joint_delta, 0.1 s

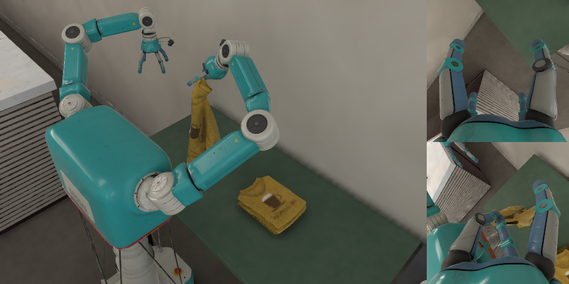R joints 113 49 -68 84 -48 68 -24, 449 7 1240, 2 69 -72, -1 -72 -69, 0, tips 0 -7 125, 75 0 122, 0 3 127, -75 0 122. L joints 116 79 -94 90 -63 98 -57, 460 369 1132, 0 0 -100, 0 -100 0, 126, tips 0 73 123, 73 0 123, 0 -73 123, -73 0 123. Torso joints 405. Base. Camera -302 -843 1929, 50 55 -67, 73 -68 -1

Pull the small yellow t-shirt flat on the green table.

R509498524481515496504500t500529478i501500500m500458463r499500500 B500500500
